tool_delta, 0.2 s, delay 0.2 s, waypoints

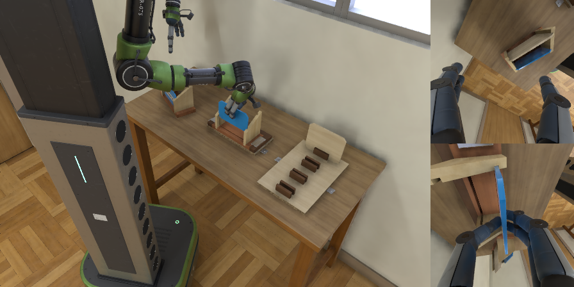R 58 833 1047, -28 95 13, -66 -9 -74, 0, tips 0 -8 144, 12 8 146, -12 8 146. L -181 713 1394, 0 100 0, -19 0 -98, 126, tips 0 75 145, 12 -74 147, -12 -74 147. Base. Camera 968, -1 69 73, 100 1 0

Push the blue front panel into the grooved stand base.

R514496543501500500500t500520489i500481490m500481490 L500500500 B500500500
